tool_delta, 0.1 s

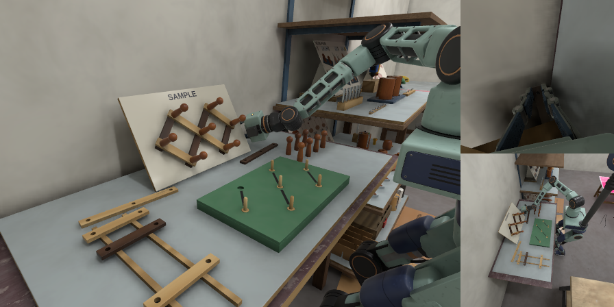R -35 304 999, -87 32 38, 36 93 5, 21. Base. Camera 1073, 0 36 93, 100 0 0

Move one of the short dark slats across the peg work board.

R500500502499502502479 B500500500
